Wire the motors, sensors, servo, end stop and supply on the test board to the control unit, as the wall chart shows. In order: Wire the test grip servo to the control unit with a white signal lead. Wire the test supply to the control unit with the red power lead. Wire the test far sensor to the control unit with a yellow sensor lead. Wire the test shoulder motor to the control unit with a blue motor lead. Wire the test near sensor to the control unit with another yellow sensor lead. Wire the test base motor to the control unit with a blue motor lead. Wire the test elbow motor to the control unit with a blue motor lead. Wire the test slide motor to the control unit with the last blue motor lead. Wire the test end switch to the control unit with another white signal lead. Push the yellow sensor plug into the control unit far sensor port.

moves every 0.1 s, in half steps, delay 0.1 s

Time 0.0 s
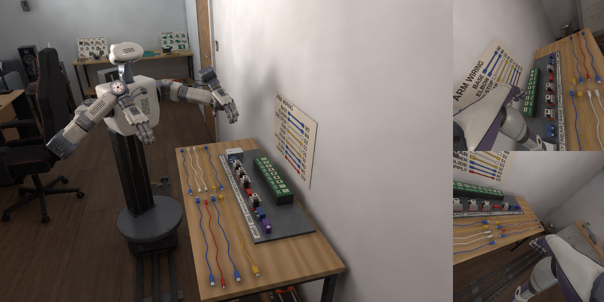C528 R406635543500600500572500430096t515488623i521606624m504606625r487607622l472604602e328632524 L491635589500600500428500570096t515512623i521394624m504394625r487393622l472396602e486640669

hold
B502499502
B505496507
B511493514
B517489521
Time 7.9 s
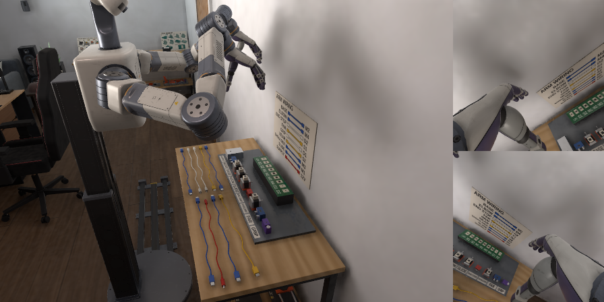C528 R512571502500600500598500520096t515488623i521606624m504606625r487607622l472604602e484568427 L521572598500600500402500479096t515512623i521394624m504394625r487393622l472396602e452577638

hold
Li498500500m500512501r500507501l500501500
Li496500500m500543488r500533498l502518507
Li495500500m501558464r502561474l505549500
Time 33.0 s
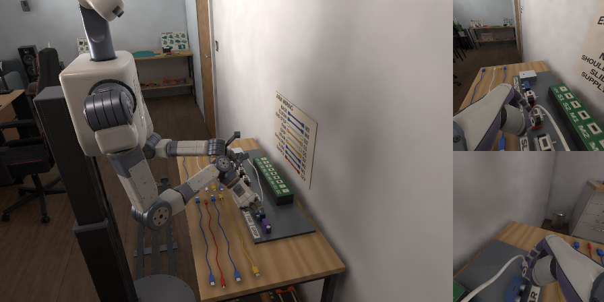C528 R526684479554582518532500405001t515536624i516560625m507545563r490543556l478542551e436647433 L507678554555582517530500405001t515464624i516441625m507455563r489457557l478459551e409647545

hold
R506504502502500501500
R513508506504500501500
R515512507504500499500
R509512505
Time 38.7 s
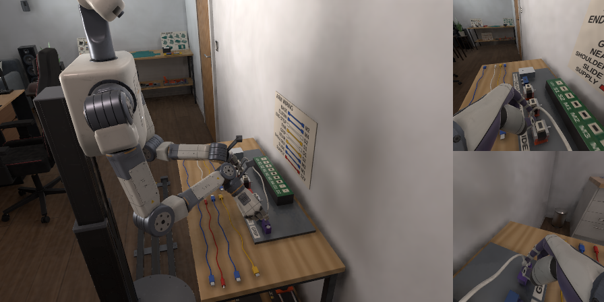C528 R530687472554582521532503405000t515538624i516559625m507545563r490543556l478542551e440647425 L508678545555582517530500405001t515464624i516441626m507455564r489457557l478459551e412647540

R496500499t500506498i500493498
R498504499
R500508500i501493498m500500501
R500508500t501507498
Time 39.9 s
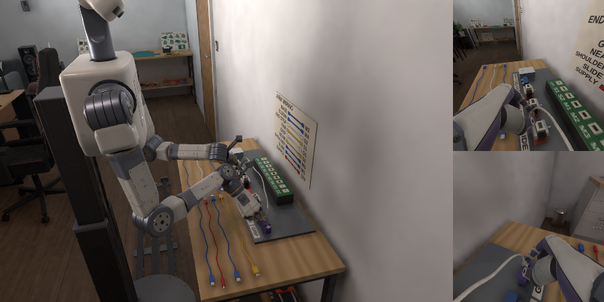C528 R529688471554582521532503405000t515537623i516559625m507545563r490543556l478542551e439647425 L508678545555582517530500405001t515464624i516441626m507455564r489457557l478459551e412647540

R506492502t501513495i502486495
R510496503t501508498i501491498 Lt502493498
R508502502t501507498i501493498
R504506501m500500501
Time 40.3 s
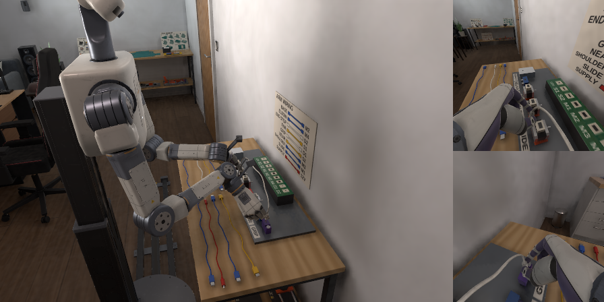C528 R530687472554582521532503405000t515537624i516559626m507545562r490543556l478542551e440646425 L508678545555582517530500405001t515464624i516441626m507455564r489457557l478459551e412647540

R500508500
R500508500
hold
hold
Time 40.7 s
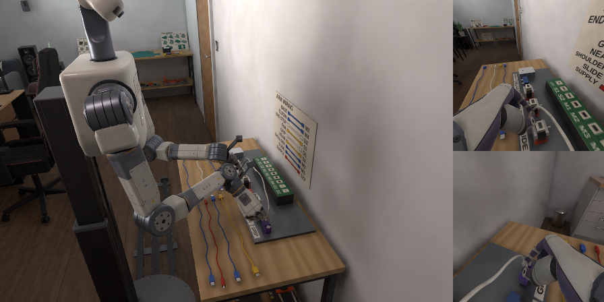C528 R530689472554582520532503405000t515537624i516560626m507545563r490543556l478542551e440646426 L508678545555582517530500405002t515464624i516441626m507455564r489457557l478459551e412647540

hold
hold
hold
R500508500
R500516500t502511496i502489496r500500501
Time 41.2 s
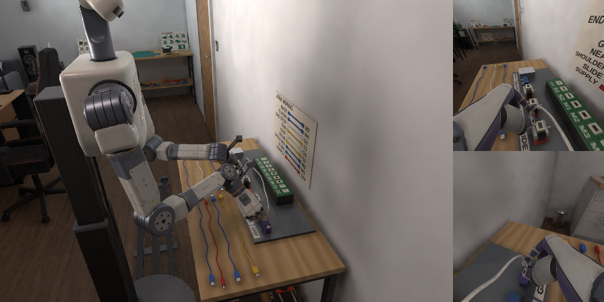C528 R530689472554582520532503405000t515537624i516560625m507545563r490543556l478542551e440646426 L508678545555582517530500405002t515464624i516441626m507455564r489457557l478459551e412647540

R498520499t502513495i502487495e503498497
R498520499t502517494i503484494r499500500
R498520499t502519493i503481493
R500520500t502522491i504479491
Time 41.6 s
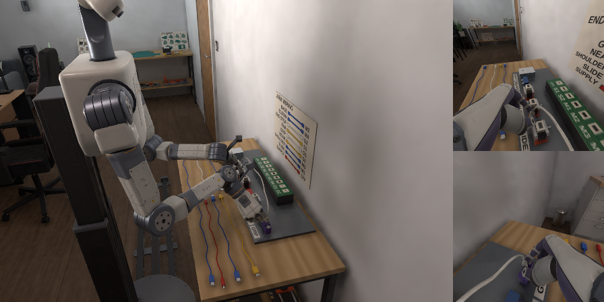C528 R530691472554581521532503405000t516537623i516559625m507545563r490543557l478542551e440646425 L508678545555582517530500405002t515464624i516441626m507455564r489457557l478459551e412647540

R500522500t502525489i504476489
R502520501t502527488i502473487m500500499
R504516501t503527487i498471485r500501499
Rt506526488
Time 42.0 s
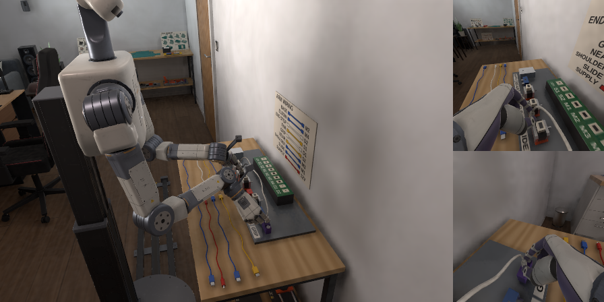C528 R530692472554581521532503405000t514539623i519559625m507545563r489543556l478541551e440646426 L508678545555582517530500405002t515464624i516441626m507455564r489457557l478459551e412647540

hold
Rt508526487i504472486
hold
R503508499
R503500499
R504496499
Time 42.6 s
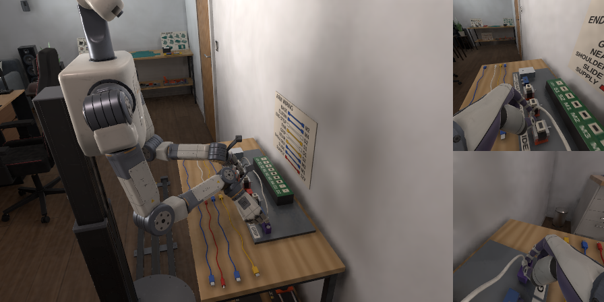C528 R530692472554581521532503405000t513540623i517559625m507545562r490543556l478542551e440646426 L508678545555582517530500405002t515464624i516441626m507455564r489457557l478459551e412647540

R504496501
R502496501t509527487
hold
hold
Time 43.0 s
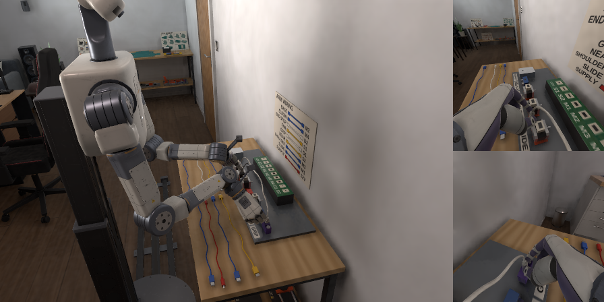C528 R530692472553582521532503405000t512539623i517559625m507545562r490543556l478542551e440646426 L508678545555582517530500405002t515464624i516441626m507455564r489457557l478459551e412647540

Rt505514495i502485494
Rt500501500i500499500 Lt500493497
Rt500498500i500502500
Rt501496500i500504500
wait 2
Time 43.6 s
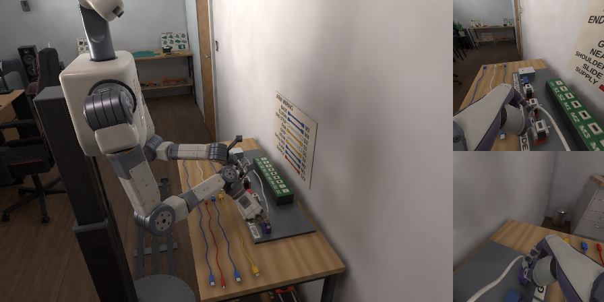C528 R530691472554582521532503405002t511536623i516562625m507545562r490543556l478542551e440646426 L508678545555582517530500405001t515464624i516441626m507455564r489457557l478459551e412647540

Rt501497500i499500500m500499502r500499502l500499501
Rt501496501m500499506r500498503l500499504
R494500498t502496501i499500500r500498506l500499503
R485496495m500500504r500500504l501499505
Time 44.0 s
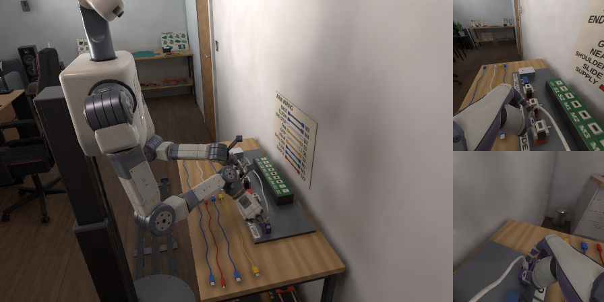C528 R530691472554582521532503405007t513532624i516563625m507543566r490542559l478540553e440646426 L508678545555582517530500405001t515464624i516441626m507455564r489457557l478459551e412647540

R478486491r500500504l501500503
R474472490m499500502l500500503
R469458486497496501500r500500502l500500502
R459446477490490505500m500500502r500500502e483500461
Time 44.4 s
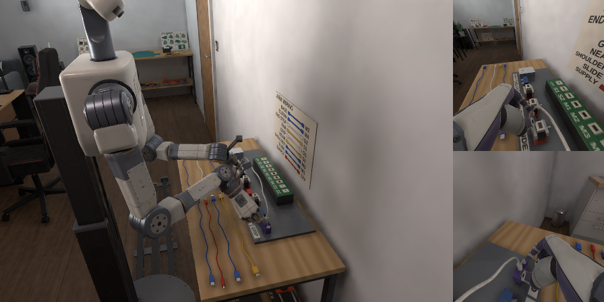C528 R526688470554582521532503405008t515530624i515564625m506543569r490541563l478540558e437647423 L508678545555582517530500405001t515464624i516441626m507455564r489457557l478459551e412647540

R455446469482484509500m500500502e488496450
R460462467475478513500m500500502r500499501l501500501
R468478467472476514500m500500502
R474486469472476514500m500500502r500499501l501499501
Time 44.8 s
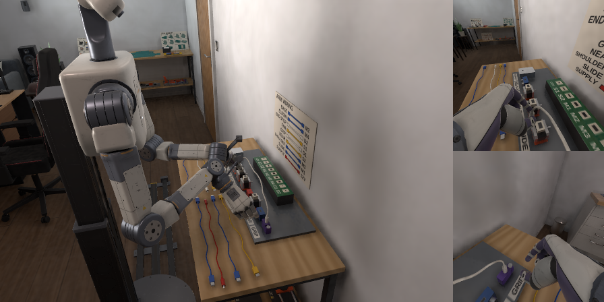C528 R518679464546588515543493410008t515530624i515564625m506543572r490541565l478540559e434646415 L508678545555582517530500405001t515464624i516441626m507455564r489457557l478459551e412647540

R474488469472474514500m500500502
R474488469472474516500
R474488469472476516500
R474488469472476514500
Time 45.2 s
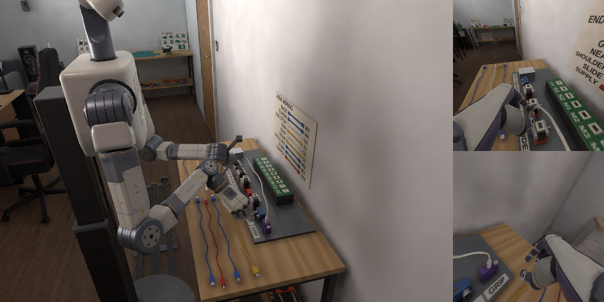C528 R512676457534594505559483421008t515530624i515564625m506543574r490540566l479539560e435644406 L508678545555582517530500405001t515464624i516441626m507455564r489457557l478459551e412647540

R474488469472474514500
R474488469472474514500e512482454
R473488471474476515500
R474488469472476514500
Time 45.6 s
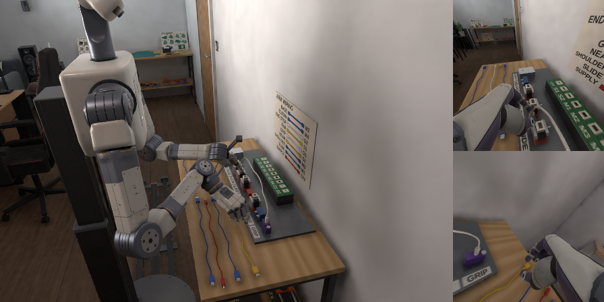C528 R506674451525596492574476437008t515530624i515564625m506543574r490540566l479539560e436641398 L508678545555582517530500405001t515464624i516441626m507455564r489457557l478459551e412647540

R473490471474476515500
R475492473477478514500
R479494479480482511500
R488494486485488508500
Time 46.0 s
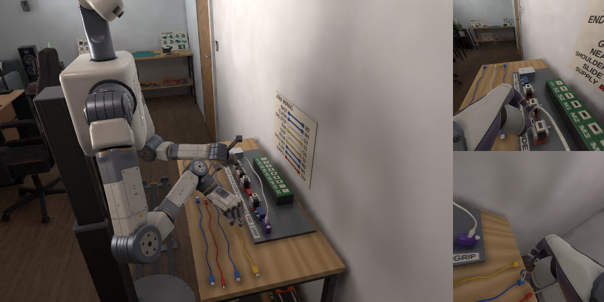C528 R501672445518596479585474454008t515530624i515564625m506543574r490540566l479539560e438638390 L508678545555582517530500405001t515464624i516441626m507455564r489457557l478459551e412647540

R494496492492492506500
hold
Lt502493498
hold
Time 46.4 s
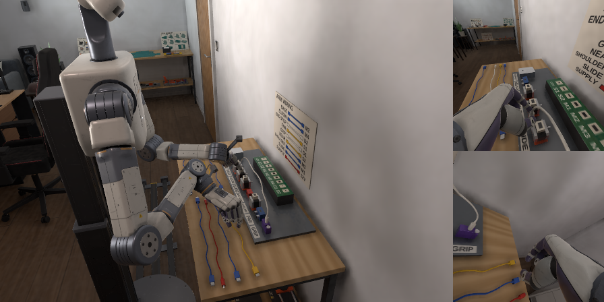C528 R500671443516595475588474459008t515530624i515564625m506543574r490540566l479539560e438636388 L508678545555582517530500405001t515464624i516441626m507455564r489457557l478459551e412647540

hold
hold
B500496500
B500484500
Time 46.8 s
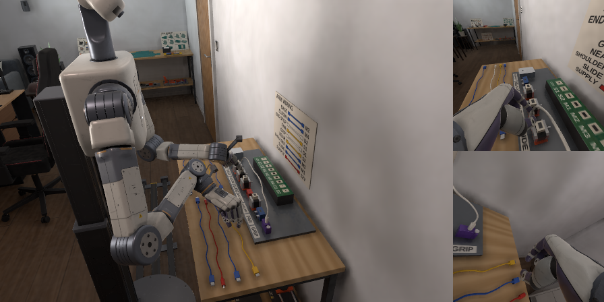C528 R500671443516595475588474459008t515530624i515564625m506543574r490540566l479539560e438636388 L508678545555582517530500405002t515464624i516441626m507455564r489457557l478459551e412647540

B500468500
B500455500
B500451500
B500457500
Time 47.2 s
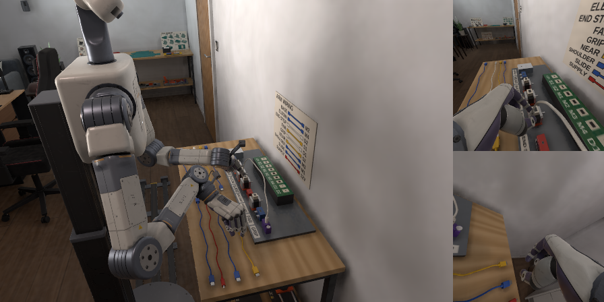C528 R503671429516595475588474459008t515530624i515564625m506543574r490540566l479539560e441636376 L511678531555582517530500405002t515464624i516441626m507455564r489457557l478459551e415647528

B500468500
B500485500
hold
R497498510
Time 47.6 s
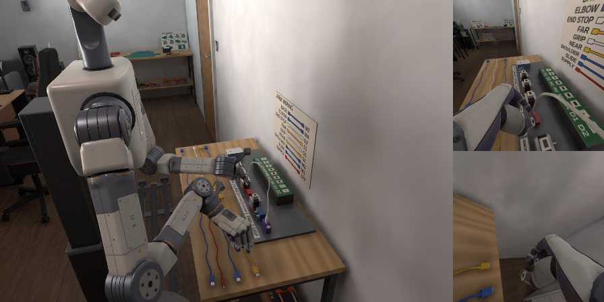C528 R506672416516596476588475459008t515530624i515564625m506543574r490540566l479539560e444636362 L514678519555582518530501405002t516464624i516441626m507455564r489457557l478459551e418647514

hold
hold
hold
hold
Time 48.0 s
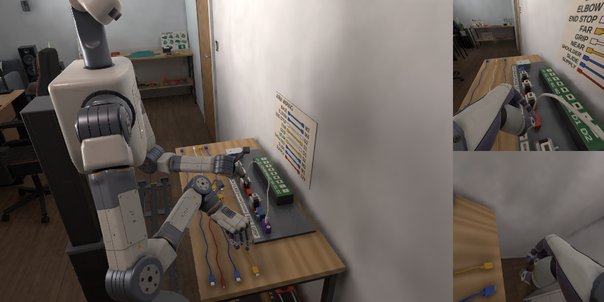C528 R505672418516595475588474459008t515530624i515564625m506543574r490540566l479539560e444636363 L514678520555582517530500405002t516464624i516441626m507455564r489457557l478459551e418647515

hold
hold
hold
hold
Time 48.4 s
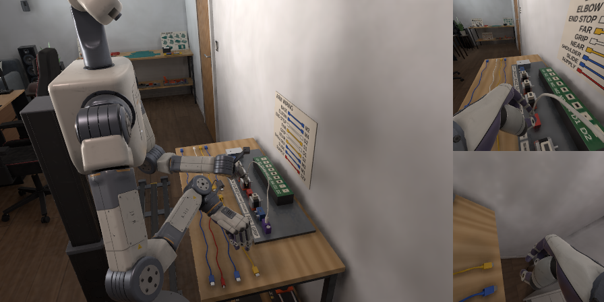C528 R505671418516595475588474459008t515530624i515564625m506543574r490540566l479539560e444636363 L514678520555582517530500405002t516464624i516441626m507455564r489457557l478459551e418647515

L495488490500504500500
L493478483500510500500
L509472484500520500500
L534474492500530500500
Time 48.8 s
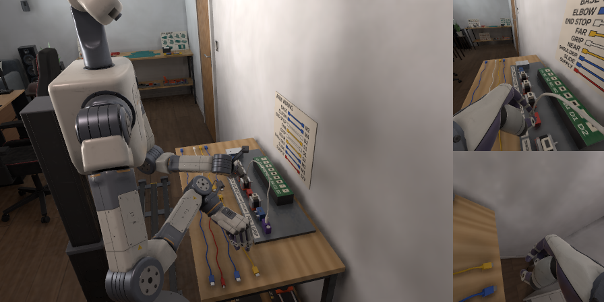C528 R506672418516595475588474459008t515530624i515564625m506543574r490540566l479539560e444636362 L513675518555582515525500403002t516464624i516441626m507455564r489457557l478459551e417647515

L563482505500534500500e533492542
L583490515500536500500e555482572
L593496523500538500500t500492498i501507498e570470593
L593500525500538500500t500490497i501509497r500500499e563466580
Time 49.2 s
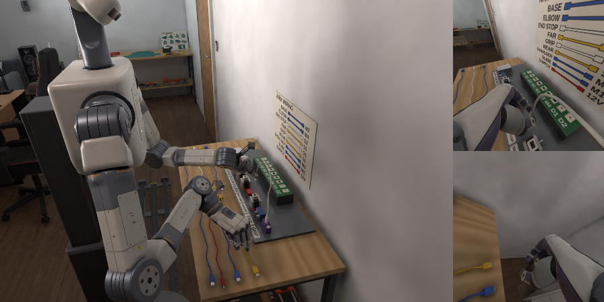C528 R505672418516595475588474459008t515530624i515564625m506543574r490540566l479539560e444636362 L526672518557582502502500400002t516464624i516441626m507455564r489457557l478459551e423645523

L590500526500538500500t500489496i502511496m500500499e553468558
L587498523498536499500t501487496i502513496e542476534
L585498522498536499500t502486495i503514495e540476527
L580502520498536499500t502484494i503516494
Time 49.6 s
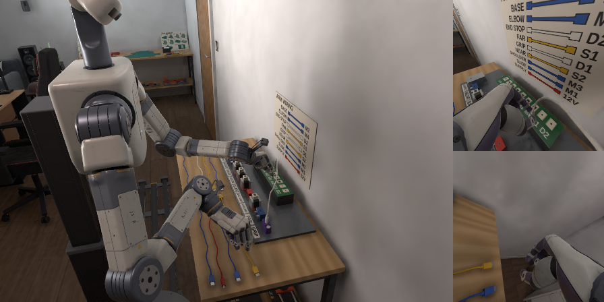C528 R505672418516595475588474459008t515530624i515564625m506543574r490540566l479539560e444636363 L544672523556582487478500403000t515463624i516441626m507455563r490457556l478459551e434639535

L561516519500530500500
L539532516500522500500
L516538509500512500500
L503534503
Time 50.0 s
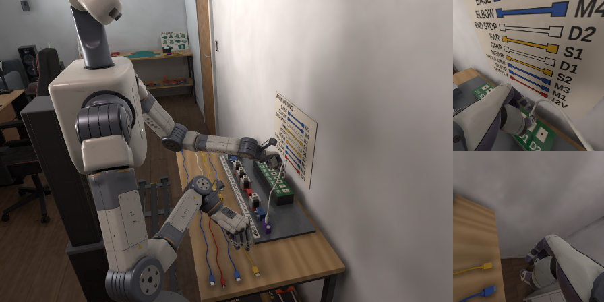C528 R506672418516595475588474459008t515530624i515564625m506543574r490540566l479539560e444636362 L555676526552582477460500408000t515463623i517441626m507455563r490457556l478459551e440635539

L497526497t502488496i502513495r500499499
L497518497t501493498i500508497
Lt501494499i500506498
Lt501494498i500507498
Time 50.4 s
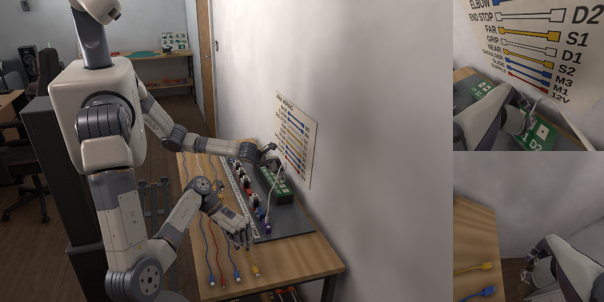C528 R506672418516595475588474459008t515530624i515564625m506543574r490540566l479539560e444636362 L555681526552582477459500409001t515464624i516441625m507455563r490457556l478459551e440636538

Lm500500501r500500501
hold
hold
L499504502497500495500
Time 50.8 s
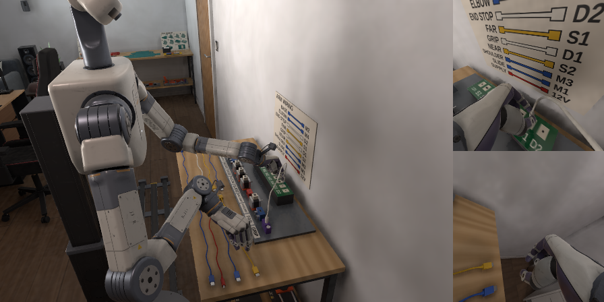C528 R506672418516595475588474459008t515530624i515564625m506543574r490540566l479539560e444636362 L555681526552582477459500409001t515464624i516441626m507455563r490457557l478459551e440636538

L497506503495500490500
L497510503494500492500
L497512501495500494500
L499512502
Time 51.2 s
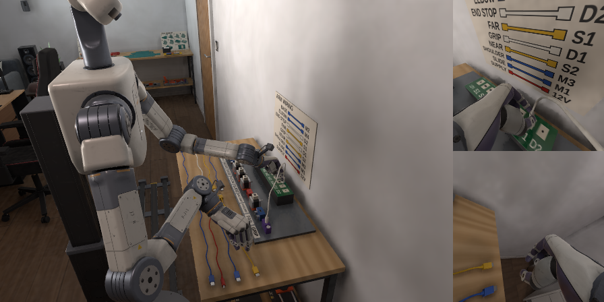C528 R506672418516595475588474459008t515530624i515564625m506543574r490540566l479539560e444636362 L555682526556579474459499409001t515464624i516441626m507455563r490457557l478459551e438637539

L500510500
L500506500
L500506500
L500506500
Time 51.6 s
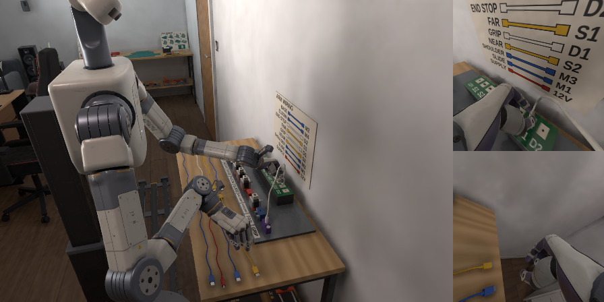C528 R506672418516595475588474459008t515530624i515564625m506543574r490540566l479539560e444636362 L555684526556578474459499409001t515464624i516441626m507455563r490457557l478459551e437637538

L500506500
hold
hold
hold
L500510500t501489496i502512495r500501500l500500501
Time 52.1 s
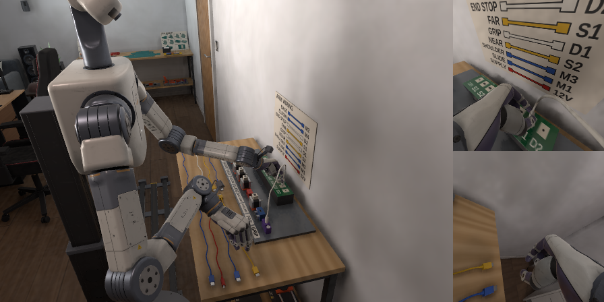C528 R506672418516595475588474459008t515530624i515564625m506543574r490540566l479539560e444636362 L555685526557578474459499409001t515464624i516441626m507455563r490457557l478459551e437637538

L500518500t502482493i503519492
L498522499t502477491i504523490
L498522499500500500500t503474489i505525489r500499499l501500499
L498522499t503472487i505528486m500500499
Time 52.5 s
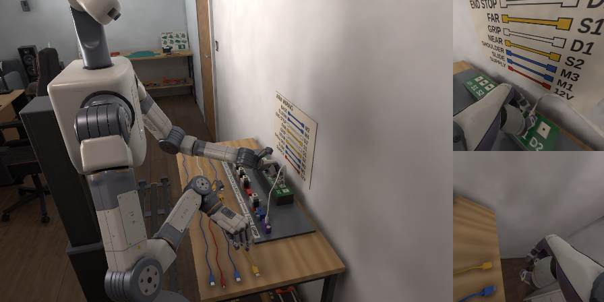C528 R505671418517595475588474459008t515530624i515564625m506543574r490540566l479539560e444636362 L554686526557578474459499409000t516463623i517442625m507455564r490458557l478459552e438637537

L500522500
L500524500e502500501
L500526500e504500501
hold
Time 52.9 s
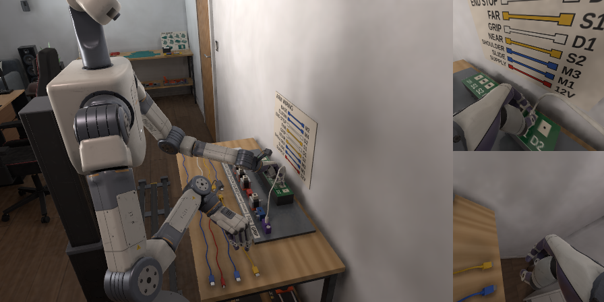C528 R505671418517595475588474459008t515530624i515564625m506543574r490540566l479539560e444636362 L554688526557578474459500409000t516462623i517442625m507455563r490457556l478459551e437637537

L500520500
hold
hold
L502506501
L504496501
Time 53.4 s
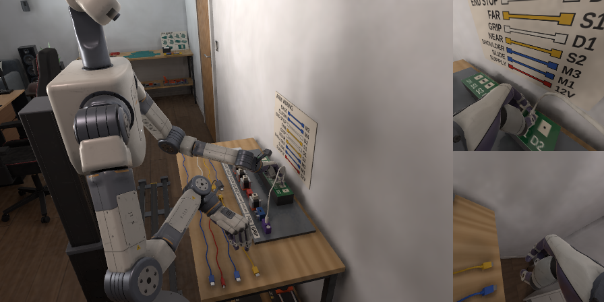C528 R505671418517595475588474459008t515530624i515564625m506543574r490540566l479539560e444636362 L554688526558577474459500409000t517462623i517442625m507455563r490457556l478459551e438637538

L504494499
hold
hold
Ri500499500 Lt502479491i503522490
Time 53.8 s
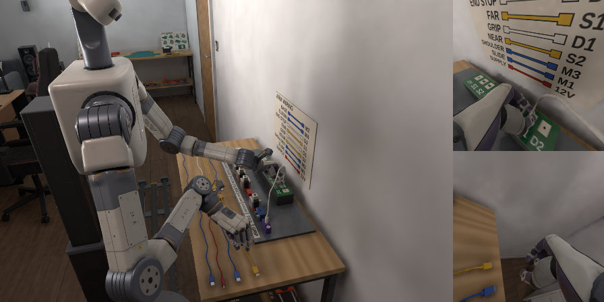C528 R506672418516595475588474459008t515530624i515564625m506543574r490540566l479539560e444637362 L554687526556578474459499409000t515462623i517442625m507455563r490457556l478459551e437637538

Lt501493498i501508498
Lt500501500i499499500
Lt500503500i497497500
Lt501504500i499496499
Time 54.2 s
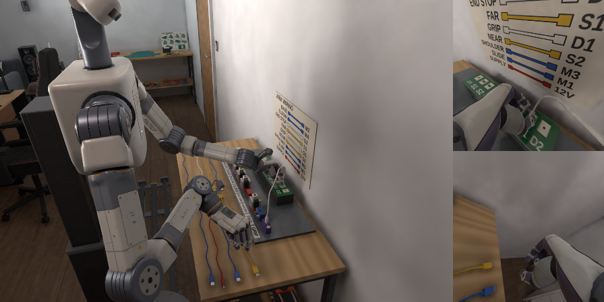C528 R506671418516595475588474459008t515530624i515563625m506543574r490540566l479539560e444636362 L554687526557578474459499409002t514464624i517440626m507455563r490457556l478459551e438637538

hold
Li500499500
Lt500502500i499500500m500501503r500502502l500501501
L497500501i499500500m500502507r500501503l500501503
L490496505t500502501m499502507r500502507l501503504
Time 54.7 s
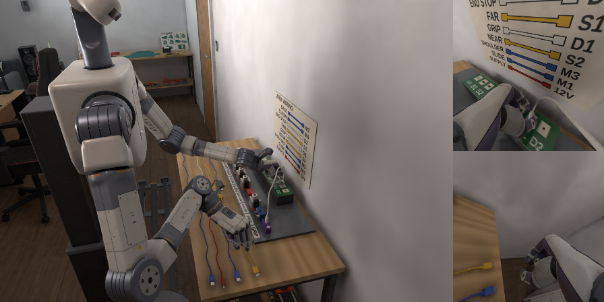C528 R506672418516595475588474459008t515530624i515563625m506543574r490540566l479539560e444636362 L555687526557578474459499409007t515468623i516437625m507455563r490457557l478459551e438637538

R498502499497498501500 L481490509t500502501m499500504l501501505
R496504499495496503500 L477478507501500503500i500499500m500500502r500500504
R494504498493494502500 L472464504503500505500m500500502r500500502l500500502
R493506496492492504500 L458440500504500508500m500501503r500500502l500500502e472498531
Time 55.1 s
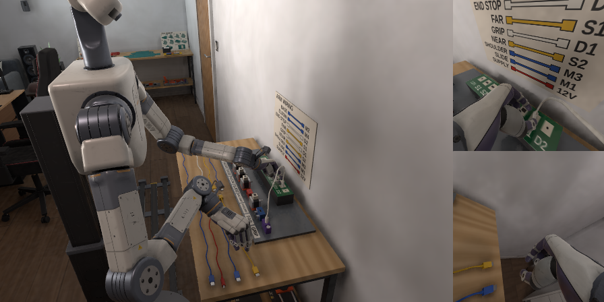C528 R505672418516595474588474461008t515530624i515563625m506543574r490540566l479539560e444636362 L551685527556579474459499409009t515470624i516436625m506457570r490459563l479461557e435638540

R491508495490490505500 L439424496506500508500m500500502e461498538
R489508495489490507500 L421416492m500500502r500501501l500500502e450498541
R489508496487490507500 L413418490m500499502r500501501
R489508496487490507500 L411420489
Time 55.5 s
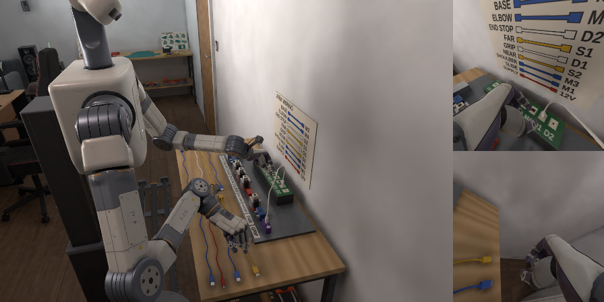C528 R504673416515594469591475468008t515530624i515563625m506543574r490540566l479539560e445635361 L540671527553582477459501409009t515470624i516436625m507457573r490459565l479461559e427638547

R489510496487488507500 L409422489499502502500
R489510495487488507500 L407426488501502504500e453494531
R489510495487488507500 L406430492506504506500e458488535
R489508495487490507500 L409446497514510510500e465484537
